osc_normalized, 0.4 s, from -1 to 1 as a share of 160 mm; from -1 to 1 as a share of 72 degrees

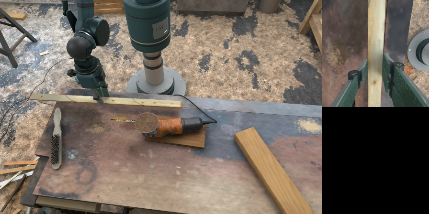R 423 -576 67, -1 0 -100, -72 69 0, 35. Camera 1110 -703 898, -47 31 -83, 61 79 -5

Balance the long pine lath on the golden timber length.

[-0.001, 0.000, 0.284, 0.000, 0.000, 0.000, 0.69]
